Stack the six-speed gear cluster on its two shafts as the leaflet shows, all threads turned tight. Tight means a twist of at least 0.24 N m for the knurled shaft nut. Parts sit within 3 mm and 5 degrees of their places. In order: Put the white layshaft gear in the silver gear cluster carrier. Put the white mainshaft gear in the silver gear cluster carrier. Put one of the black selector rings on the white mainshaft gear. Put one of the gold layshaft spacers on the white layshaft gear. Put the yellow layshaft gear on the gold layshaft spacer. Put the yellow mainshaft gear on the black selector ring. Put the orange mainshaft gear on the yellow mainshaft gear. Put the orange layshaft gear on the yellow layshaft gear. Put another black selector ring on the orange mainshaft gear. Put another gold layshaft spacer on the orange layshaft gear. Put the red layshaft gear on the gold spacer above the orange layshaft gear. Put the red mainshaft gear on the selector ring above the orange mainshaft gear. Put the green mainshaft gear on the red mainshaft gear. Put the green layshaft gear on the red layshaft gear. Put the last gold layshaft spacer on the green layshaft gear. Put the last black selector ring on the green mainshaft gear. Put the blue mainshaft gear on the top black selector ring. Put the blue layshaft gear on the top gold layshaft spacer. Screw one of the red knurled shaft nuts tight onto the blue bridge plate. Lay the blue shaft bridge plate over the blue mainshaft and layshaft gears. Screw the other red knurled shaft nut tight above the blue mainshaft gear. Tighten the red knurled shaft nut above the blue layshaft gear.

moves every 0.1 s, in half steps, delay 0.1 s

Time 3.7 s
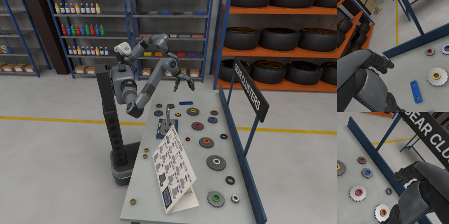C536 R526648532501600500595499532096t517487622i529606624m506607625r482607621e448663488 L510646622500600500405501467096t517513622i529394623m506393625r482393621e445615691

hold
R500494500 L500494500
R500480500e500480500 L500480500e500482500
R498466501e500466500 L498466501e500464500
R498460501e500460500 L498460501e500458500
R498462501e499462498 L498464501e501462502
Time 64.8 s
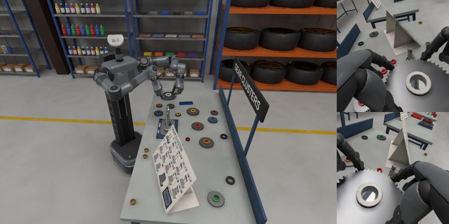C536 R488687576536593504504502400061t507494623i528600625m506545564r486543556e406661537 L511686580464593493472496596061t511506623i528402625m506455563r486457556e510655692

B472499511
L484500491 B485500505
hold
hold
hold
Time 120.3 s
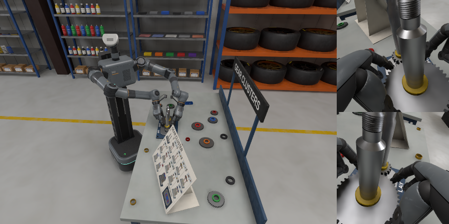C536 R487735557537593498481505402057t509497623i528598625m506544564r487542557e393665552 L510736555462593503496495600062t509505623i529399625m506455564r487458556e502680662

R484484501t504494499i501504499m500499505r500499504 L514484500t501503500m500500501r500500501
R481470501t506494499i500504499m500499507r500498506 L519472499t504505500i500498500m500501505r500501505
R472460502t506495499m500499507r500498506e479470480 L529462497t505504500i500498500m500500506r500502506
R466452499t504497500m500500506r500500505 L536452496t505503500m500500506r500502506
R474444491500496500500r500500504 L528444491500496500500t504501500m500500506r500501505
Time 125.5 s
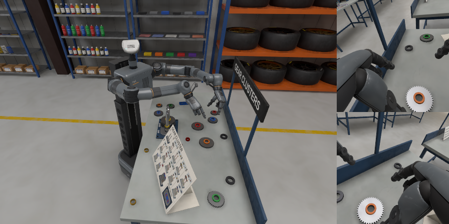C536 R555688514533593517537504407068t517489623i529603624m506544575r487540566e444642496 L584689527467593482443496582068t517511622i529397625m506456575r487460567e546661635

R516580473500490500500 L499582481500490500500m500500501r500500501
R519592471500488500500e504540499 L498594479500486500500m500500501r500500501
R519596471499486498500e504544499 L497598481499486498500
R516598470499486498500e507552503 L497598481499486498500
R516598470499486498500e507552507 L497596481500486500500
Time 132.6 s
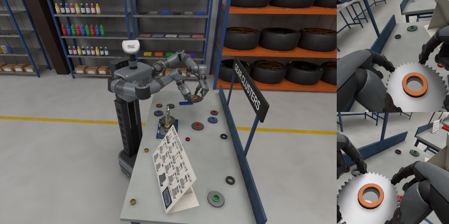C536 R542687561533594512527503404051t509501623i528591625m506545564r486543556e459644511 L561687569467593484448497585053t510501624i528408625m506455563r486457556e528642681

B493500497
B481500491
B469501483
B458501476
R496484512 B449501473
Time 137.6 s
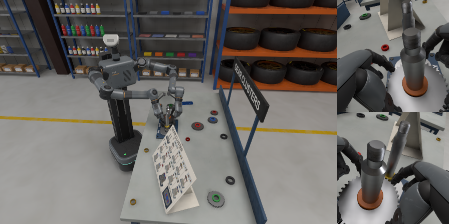C536 R489729553534593509505508400051t509500623i527590625m506545564r486543556e386666546 L510729557463593496469491595052t510500624i528408625m506455563r486457556e505674671

R509498506
Ri499485500
Rt507518501i499483499
Rt505514501i499487500 Lt505488502i499513501
R506498506t502505501i500496501 L483506497t502496501i500504501
R502498503t500499500i500501500 L489506498t500501500i500499500
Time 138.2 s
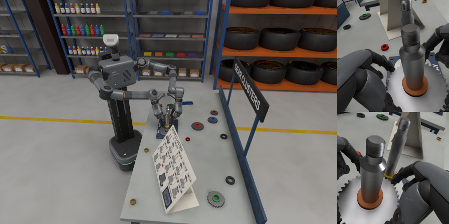C536 R489729553535593509505508400051t509500623i528590625m506545564r486543556e386666546 L510730557463593496469492595053t510500624i528408625m506455563r486457556e505675671

R497498502t500498500i500501500e498492497 L494506499t500501500i500499500
R491500501t500498500i500501500 L500504500t500501500i500499500
R487500499t500497500i500502500 L507500503t501501500i500499500
R489496498t501495500i500506500m500500502r500499502 L512496504t501502500i500498500
R489488498t504495500i500506500m500499505r500499505 L518484505t501501500
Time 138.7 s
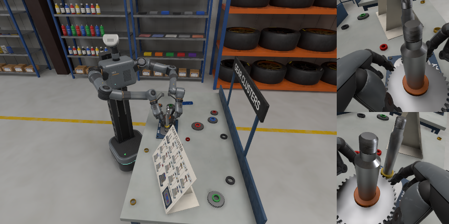C536 R487729553536593510506508401056t509497623i528593625m506545564r486543556e384665545 L511730557462593497471492595057t510503624i528405625m506455563r486457556e505675671

R488482501t506497501m500498507r500497506 L521468506t503502500i500496500m500501505r500502504
R486478497i500502500m500499507r500498506 L528460506t505502500m500502507r500503506
R483476497t504499500m500500506r500499505 L531458511t505502500m500501508r500502508
R478474496r500500504 L519464526t504502500m500500506
R474472493 L501476545500502500500m500499504r500500504
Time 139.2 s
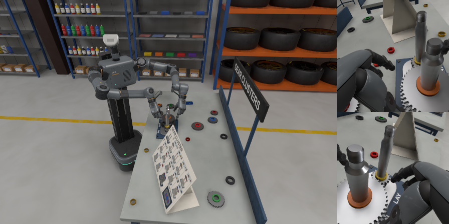C536 R483724553536593510507508401063t516493623i528600625m506544573r487540565e381663543 L518721560462593496471492595061t515506624i528400625m506457571r487460563e506672671

R468474492m500500501 L483484564500512500500t501501500m500500503r500500503
R465478490e467480483 L469488580498520501500
R460482486 L461494589498526504500m500500501e491462573
R456486481 L457498594499528503500
R450490476 L454500593499530503500
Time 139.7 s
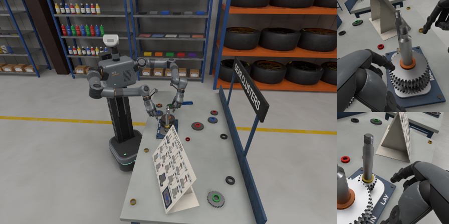C536 R474718550536593509507508401063t516492623i528600625m506544575r487540566e372659538 L511718580462592501486493599063t516507624i528400625m506456575r487460567e505665688

R443494473 L449506594499532503500
R445494472 L451510593499530503500
R446496473 L452516594501530504500
R450496476 L454524593499530506500
R453498476 L454530590498530504500
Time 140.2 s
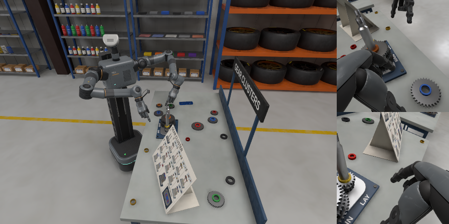C536 R459716542536593510507508401063t516492623i528600625m506544575r487540566e356657534 L498721607462592511514494599063t516507624i528400625m506456575r487460567e499651705

R460500479e457486497 L455538588499530503500e486472512
R466498482 L456544585502530503500e485464510
R471498486 L459548580501526504500
R475500488 L468544567499522503500
R486500493 L473538554501516502500
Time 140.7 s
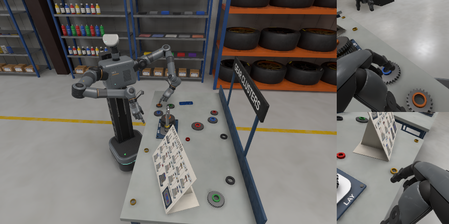C536 R449716537536593509507507401063t516492623i528600625m506544575r487540566e344655534 L486733630464591520540496592063t516507624i528400625m506456575r487460567e493639710

R496500498 L482528541
L490516521
R503500501
R500500500
R499500498
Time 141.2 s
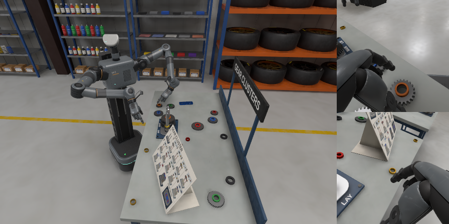C536 R448716537536593510507508401063t516492623i528600625m506544575r487540566e342655534 L483738637464591522544495589063t516507624i528400625m506456575r487460567e492637710

hold
hold
L494512494t500496500i499505500
L486524490
L482536488t500499500i500501500
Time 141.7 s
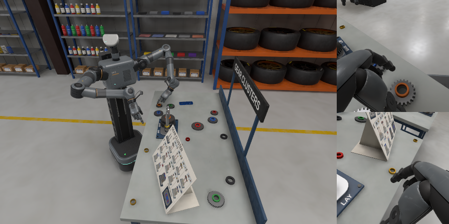C536 R448716537536593509507508401063t516492623i528600625m506544575r487540566e342655534 L482740636464591523544495589059t517505624i528404625m506456575r487460567e493638710

L483540489t500493501i499507501m500500499r500500499
L489540495t500499500i500502500m500500501r500501500
L493536497t500492501i499509501m500500499r500500499
L497528499t500487501i499513500m500500497r500500497
L500518500t500502499i500496499m500500501r500500501
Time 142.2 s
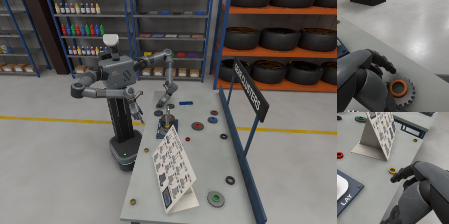C536 R448716537536593509507508401063t516492623i528600625m506544575r487540566e342655534 L479750634464591523544495589049t517499625i527411626m506456574r487460566e495649710

L500510500i501491499m500500501
Lt500510498m500500502r500500502
Lt499507499
Lt499503500i500497500
Lt500496500i500501500
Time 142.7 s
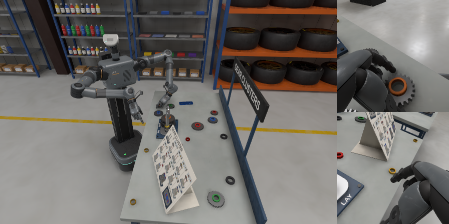C536 R448716537536593509507508401063t516492623i528600625m506544575r487540566e342655534 L479752634464591522544496589056t517504623i528407625m506456575r487460567e496652710

L500498500t500494500i500504499
L500496500i500504500
Lt500494500i500505500
Lt500494500i499506500
L500500500t500494500i500505500
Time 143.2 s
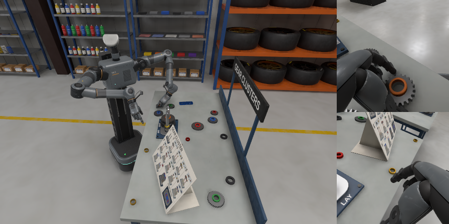C536 R448716537536593510507508401063t516492623i528600625m506544575r487540566e342655534 L479751634464591522544495589047t517497623i527411625m506456575r487460567e496651710

Lt500495500i500505500
Lt500495500i500505500
Li500505500
Lt500496500i500505500
Li500499500
Lt500498500i500503500
Lt500491500i499510499m500500498r500500498
Lt501484499i499518498m500500497r500500497
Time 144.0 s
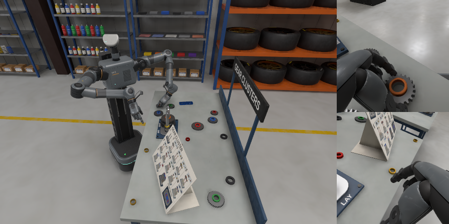C536 R448716537536593509507508401063t516492623i528600625m506544575r487540566e342655534 L479751634464591523544495589036t517490623i527419625m506456575r487460567e496651710

Lt501481498i499520497r500500497
Lt501479497i498520496m500500497r500500497
Lt501478497m500500497r500500497
Lt502479497m500500497r500500497
Lm500500497r500500497
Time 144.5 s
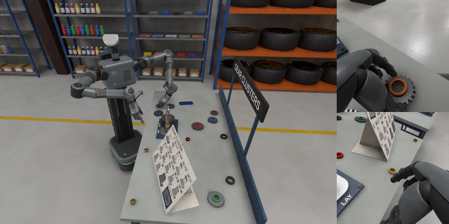C536 R448716537536593509507508401063t516492623i528600625m506544575r487540566e342655534 L479751634465591523544495589034t516489623i526421625m506456570r487460562e496651710

hold
Lm500500497r500499497
hold
Li498520496m500500497
L500498500r500499499
L500484500
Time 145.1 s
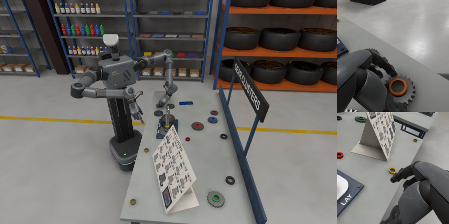C536 R448716537536593509507508401063t516492623i528600625m506544575r487540566e342655534 L479751634465591523544495590034t516489623i526421625m506456565r487459558e496651710

L501464502498502501500m500499498r500499499
L506440501500508500500
L511422502500514500500
L517414503500524500500t505479498r500499500
L518414502501532502500
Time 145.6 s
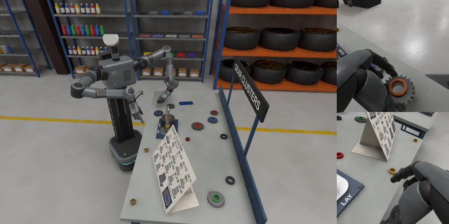C536 R448716537536593509507508401063t516492623i528600625m506544575r487540566e342655534 L481737635467591525551495586034t515488623i526421625m506455563r486458557e494641710

L521414503501536502500
L522414504500538500500
L521416503500538500500
L521416503501536502500
L521416506501536502500
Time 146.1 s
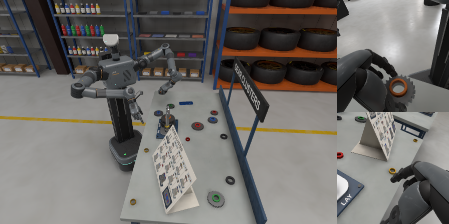C536 R448716537536593509507508401063t516492623i528600625m506544575r487540566e342655534 L487713636478591535577495563034t516489624i526421625m506455563r486457557e493636709

L521416506501536502500
L522416504501536502500
L519422504500534500500
L517436503502524499500
L512450504503514501500
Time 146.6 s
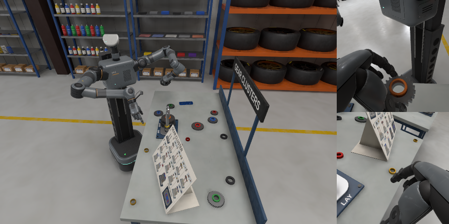C536 R448716537536593509507508401063t516492623i528600625m506544575r487540566e342655534 L493691638490591540594495535034t516489624i526421625m506455563r486457557e495639707

L507472503
hold
L498500501500500500500t505479497
hold
hold
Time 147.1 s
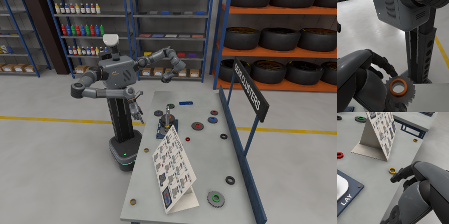C536 R448716537536593509507508401063t516492623i528600625m506544575r487540566e342655534 L494686638491591541595496531034t516489624i526421625m506455563r486457557e496641706

L499498498
hold
B503500497
B511500488
B523499475
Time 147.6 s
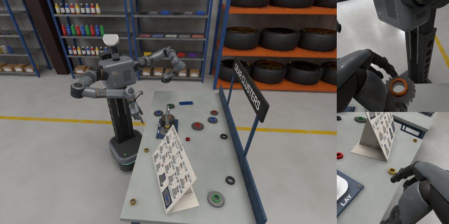C536 R448715536536593509506507400063t516492623i528600625m506544575r487540566e342655534 L495686637491591541595496530034t517489624i526421625m506455563r486457557e497641705

R500504493 B535499462
L503502486 B545498453
R501506490 B553497444
L500500493 B558497437
R496500498 B561497436
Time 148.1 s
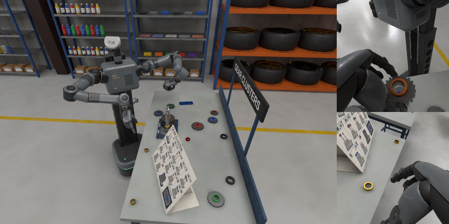C536 R437716505537593503488507401063t516492623i528600625m506544575r487540566e334655523 L502687596498591542599496513034t517489624i526421625m506455563r486457557e514641668

B561497436
B559497436
B555497440
B549497447
B539498459
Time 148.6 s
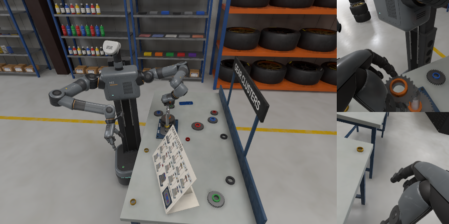C536 R414716466536593494465508407063t516492623i528600625m506544575r487540566e318655509 L499687539509591541599496489034t517489624i526421625m506455563r486457557e528641605

B529499472
R502494511 L501494512 B517499484
R506494508 L503496512
hold
hold
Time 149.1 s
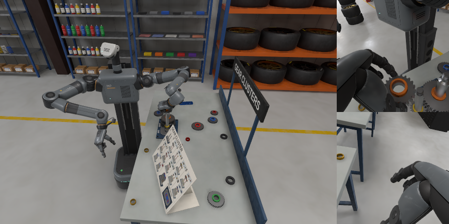C536 R406716455536593491458508410063t516492623i528600625m506544575r487540566e311655504 L495687521512591541598496481034t517489624i526421625m506455563r486457557e530641579

hold
hold
hold
hold
hold
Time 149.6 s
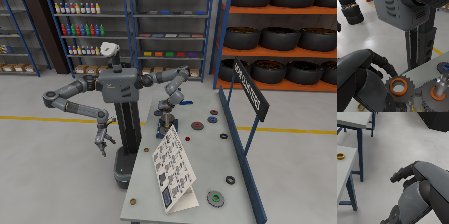C536 R406716455536593491458508410063t516492623i528600625m506544575r487540566e312655504 L495687521512591540598496481034t517489624i526421625m506455563r486457557e530641580

hold
hold
L497514495500502500500 B500500500
L496526493
L495518496500502500500
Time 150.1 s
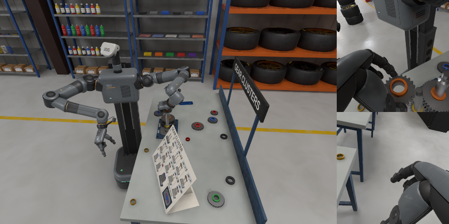C536 R405716455536593491458508410063t516492623i528600625m506544575r487540566e311655504 L495689521512591540598496480034t517489624i526421625m506455563r486457557e530642579

hold
hold
hold
L500498500
hold
L501498509
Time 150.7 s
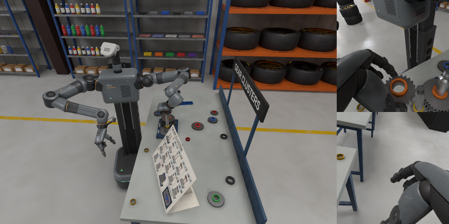C536 R405716455536593491458508410063t516492623i528600625m506544575r487540566e311655504 L495690521512591540598496480034t517489624i526421625m506455563r486457557e530643578

L504498524502500499500
L506498537
L507500543502500499500
L508506541503500498500
L506514530
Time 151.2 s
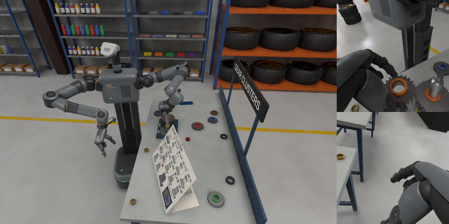C536 R406716455536593491458508410063t516492623i528600625m506544575r487540566e311655504 L496690528513590541598495480034t517489624i526421625m506455563r486457557e527633585

L504524517503500501500
L503530508503500501500
L501532502502500499500
L497530499502500499500
L498528501t502479497
